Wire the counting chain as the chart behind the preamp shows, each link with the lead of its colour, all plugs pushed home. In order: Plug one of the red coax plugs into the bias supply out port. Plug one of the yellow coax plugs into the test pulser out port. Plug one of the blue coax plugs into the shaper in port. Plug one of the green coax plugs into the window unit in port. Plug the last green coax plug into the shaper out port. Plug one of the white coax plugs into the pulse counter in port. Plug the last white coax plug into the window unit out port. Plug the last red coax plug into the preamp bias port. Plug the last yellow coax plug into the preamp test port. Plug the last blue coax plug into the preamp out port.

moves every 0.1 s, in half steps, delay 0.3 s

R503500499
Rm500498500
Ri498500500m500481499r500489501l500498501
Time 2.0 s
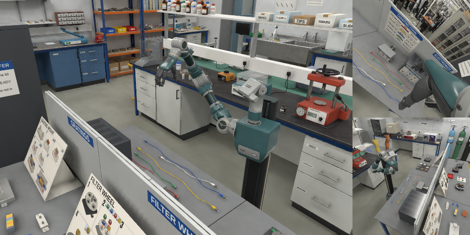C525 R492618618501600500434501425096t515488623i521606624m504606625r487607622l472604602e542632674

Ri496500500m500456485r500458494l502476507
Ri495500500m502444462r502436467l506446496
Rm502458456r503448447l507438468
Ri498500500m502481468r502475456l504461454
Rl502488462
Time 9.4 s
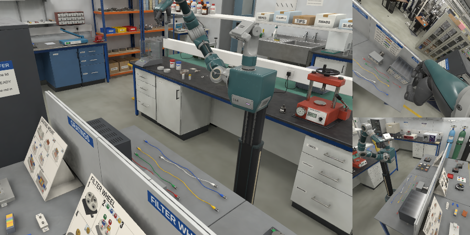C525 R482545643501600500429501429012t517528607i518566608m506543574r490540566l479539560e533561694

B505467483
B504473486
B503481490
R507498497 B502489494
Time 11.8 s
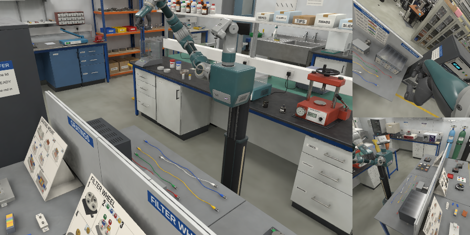C525 R451558672504600504424505436012t517528607i518566608m506543574r490540566l479539560e511569718

R430632497509496495500e447592499
R434644497511496496500e450600496
R442652496511494498500
R452662496510494500500
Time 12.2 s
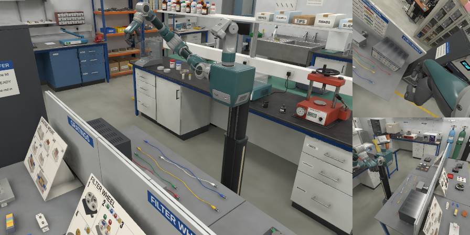C525 R435581672506599510426511434012t517528607i518566608m506543574r490540566l479539560e500583719

R462666496508496499500
R472666495508496499500e493626491
R481664495506496503500e506622489
R491658494505498505500e518622487
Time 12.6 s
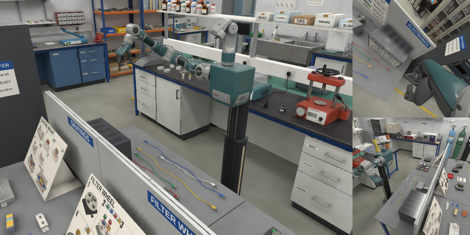C525 R422614672509598517429518432012t517528607i518566608m506543574r490540566l479539560e491606718

R498648489501498508500e527620482
R502638486498500510500e536614480
R506628487498502512500e542608477
R510614486498502514500e547602471
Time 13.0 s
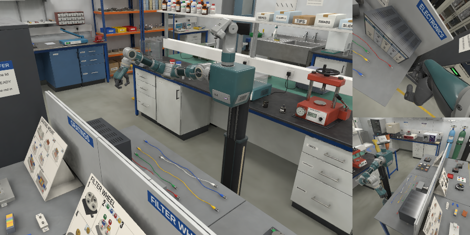C525 R417646671508597521431521431012t517528607i518566608m506543574r490540566l479539560e492633716

R514604486498504514500e552594470
R516594486498504514500e554584468
R520584487498504512500e554574466
R522574487500506512500e554564466
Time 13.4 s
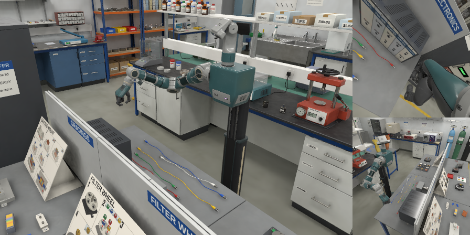C525 R417675669501598520429515431012t517528607i518566608m506543574r490540566l479539560e501656710

R524566490500506512500e554556468
R526558492500506510500e552548470
R523548496501506508500e545540473
R521540495501504506500e538532476
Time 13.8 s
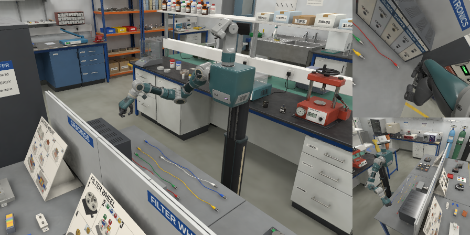C525 R420697665492598519425506434012t517528607i518566608m506543574r490540566l479539560e512673703

R519530495501502506500e534524479
R517522497501502504500e527518484
R512516498502502502500e518512489
R508508499502502502500
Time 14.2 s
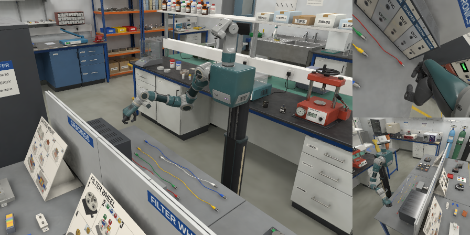C525 R424708664486597519423502437012t517528607i518566608m506543574r490540566l479539560e522682697

hold
R504500501
hold
hold
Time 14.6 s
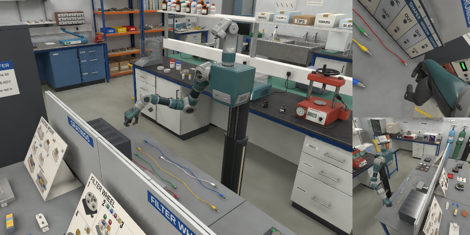C525 R426712663484597520422500438012t517528607i518566608m506543574r490540566l479539560e527685694

R502498498 E500501
E506513
E514531
E519543
E517537
hold
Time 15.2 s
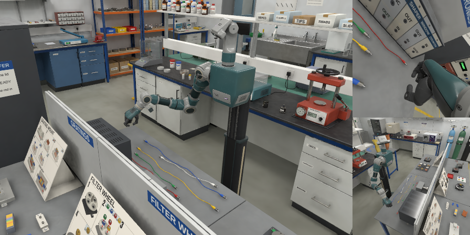C525 R427712663484597521422500438012t517528607i518566608m506543574r490540566l479539560e527685694

hold
hold
hold
hold
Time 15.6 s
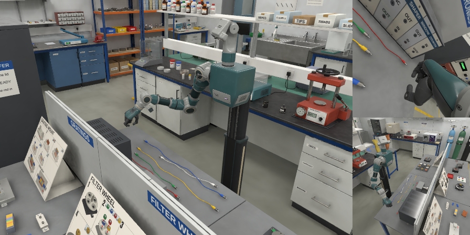C525 R427712663484597521422500438012t517528607i518566608m506543574r490540566l479539560e527685694

hold
R492504492
R477510484
R465516477
R459518473498502500500
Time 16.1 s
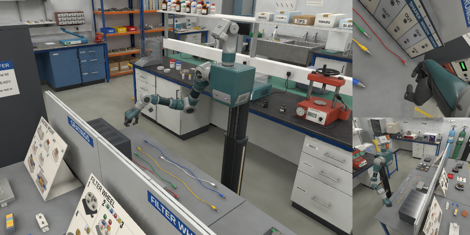C525 R426712663484597521422500438012t517528607i518566608m506543574r490540566l479539560e527685694

R465514475
R476510482
R490504491
hold
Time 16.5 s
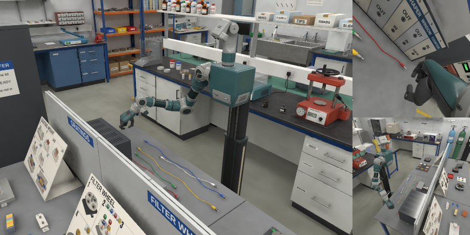C525 R418716659485597520421500439012t517528607i518566608m506543574r490540566l479539560e521685690

hold
hold
R502500499 B501500500
B507499503
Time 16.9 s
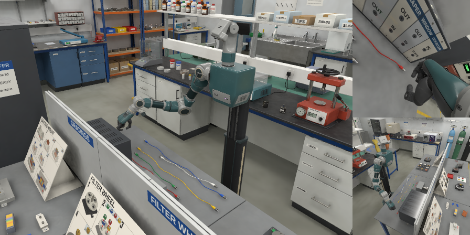C525 R416717657485597520421500439012t517528607i518566608m506543574r490540566l479539560e517685688

B516498506
B523497508
B520498507
hold
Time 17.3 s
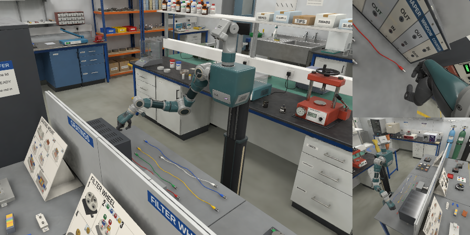C525 R415716655484597520421500438012t517528607i518566608m506543574r490540566l479539560e516685687

hold
hold
hold
hold
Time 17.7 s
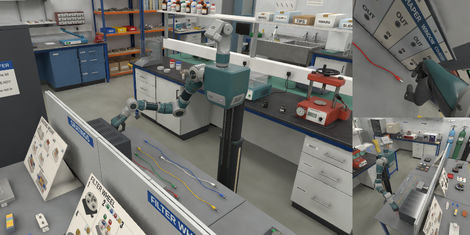C525 R407717648485597520422501437012t517528607i518566608m506543574r490540566l479539560e509685682

hold
hold
hold
hold
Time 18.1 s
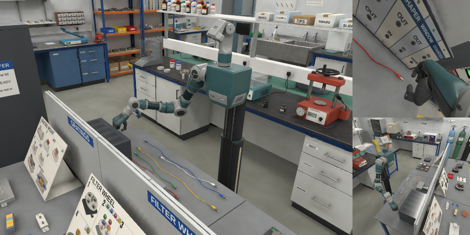C525 R409717649484597520422500437012t517528607i518566608m506543574r490540566l479539560e510685682

hold
R514510510
R521526516
R505542503
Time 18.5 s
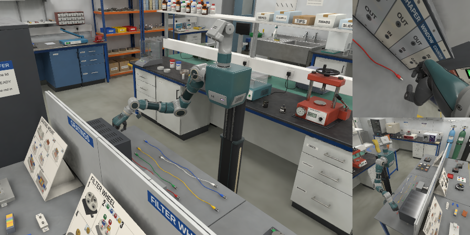C525 R409717649484597520422500437012t517528607i518566608m506543574r490540566l479539560e510685682

R483550485501500502500
R470540473
R474524474
R485508486
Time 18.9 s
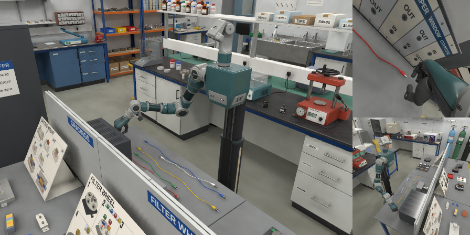C525 R410722651484597520422500437012t517528607i518566608m506543574r490540566l479539560e512685683

hold
hold
hold
hold
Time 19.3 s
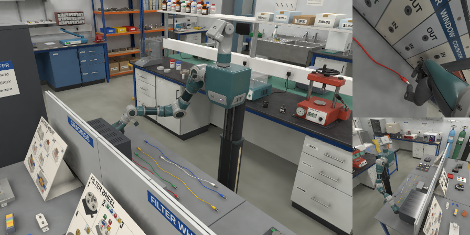C525 R404729646484597520422500437012t517528607i518566608m506543574r490540566l479539560e508686678

R495514495
R490530491500498500500
R492536492
R497530495
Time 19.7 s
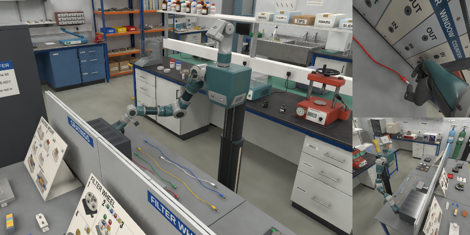C525 R404729646483597520422500437012t517528607i518566608m506543574r490540566l479539560e508686678

R502526499498500499500
R504522501
R502514501
hold
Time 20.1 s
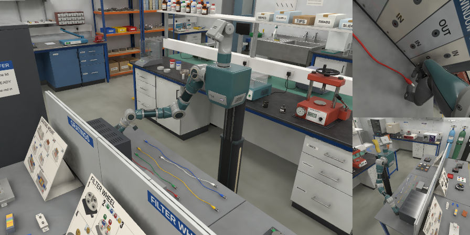C525 R402736645483597520423500436012t517528607i518566608m506543574r490540566l479539560e506686675

hold
Rt500503500i500498501
Rt500505500i500496501
hold
Ri500496501
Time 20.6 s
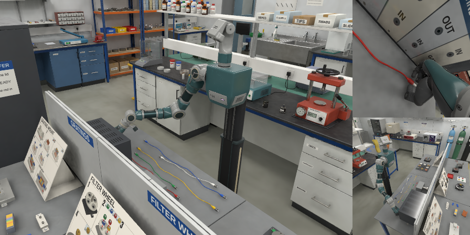C525 R402737645483597519423499436011t517528606i518565607m506543574r490540566l479539560e506686675

R508510502502500499500i500496501
hold
Rt500502500i500496501
Rt500503500
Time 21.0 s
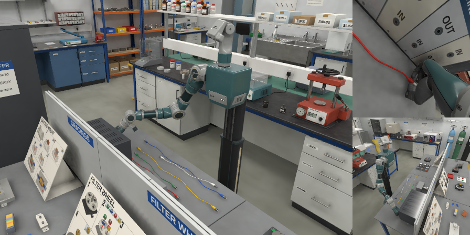C525 R402737644483597519423499436005t517532606i518562607m506543574r490540566l479539560e506686675

Ri500496501
Rt501498500i500501501
Rt501507496i501493497m500500499r500500499l500500499
Rt503516491i503485492m500500497r500500497l500500497
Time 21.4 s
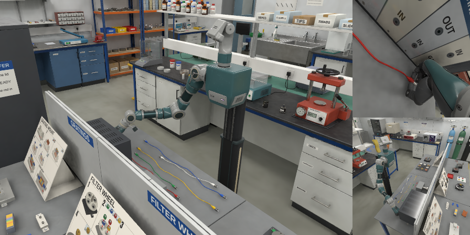C525 R402737644483597519423499436002t517534606i518559607m506543574r490540566l479539560e506686675

Rt503522486i504480487
Rt503520488m500500497r500500497l501500497
Rt502520488i504479487m500500497r500500497l501501497
Rm500500497
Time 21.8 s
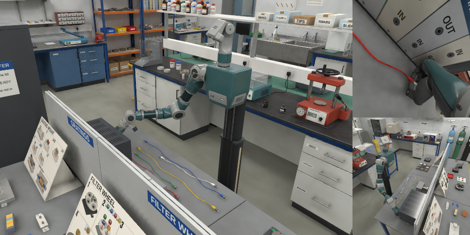C525 R402738644483597519423499436000t518536605i519558606m506543573r490540565l479539559e506686675

Rm500500497r500500497l500500498
Rm501500497r500500497l500500498
hold
Rm500500497r500501498l500501498
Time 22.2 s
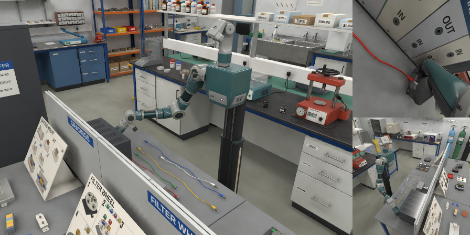C525 R402737645483597519423499436000t518538604i519558606m506543569r490540561l479540555e506686675

hold
R508508502
R506496500501498498500m500501498r500501499l500501499
R508484500500494500500
R516480500499480502500t504519488i504479485r499501499
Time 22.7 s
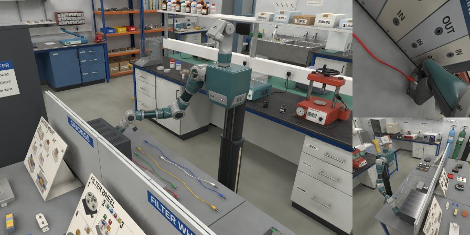C525 R402737644483597519423499436000t517538604i519558606m506543564r490541558l479541552e506686675

R529484500500464500500t503516491i503482488m500501499r499501499l500501499e504486540
R543492501500444500500t503511494i503486491m500501499r499501498e502476554
R553494502500426500500t503512493i503485490r500501499e498468562
R564494503500414500500t504515491i504483488r500501499e492464560
